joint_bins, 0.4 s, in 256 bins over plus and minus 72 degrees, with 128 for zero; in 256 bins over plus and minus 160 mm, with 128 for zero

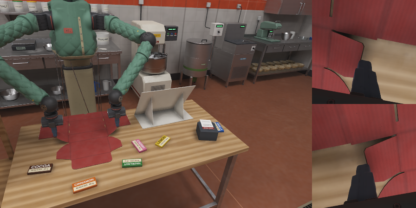R joints 83 34 -117 84 86 -59 55, 834 -210 53, 0 -2 -100, 4 100 -2, 0. L joints 85 29 -120 81 90 -58 52, 847 170 53, 0 2 -100, 3 100 2, 0. Torso joints 854. Base. Camera 1964 -63 841, -80 36 -48, 38 92 6

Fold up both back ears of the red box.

130 127 126 128 130 129 128 0 129 127 128 128 129 128 128 0 128 128 128 128
